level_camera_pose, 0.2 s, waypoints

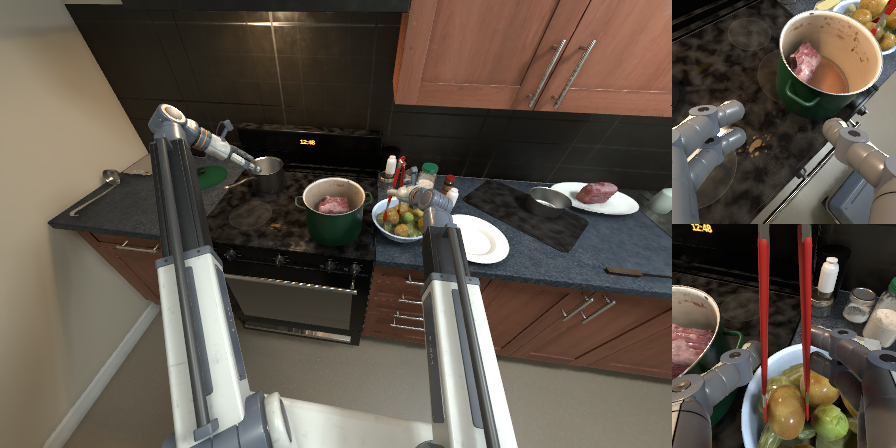R 218 499 718, -16 41 90, 98 -5 20, 30, tips 0 -23 146, 12 23 147, -12 25 147. L -274 407 715, 61 70 38, 60 -8 -80, 60, tips 0 39 145, 12 -38 147, -12 -38 147. Camera 740, 0 69 73, 100 0 0
R554625429484541590598495520030t500500500i500500500m500500500 L431602429561570538560492420060t500500500i500500500m500500500

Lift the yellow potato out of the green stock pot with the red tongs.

R554625429484541590598495520015t500527488i500476491m500479493 Lm500499500
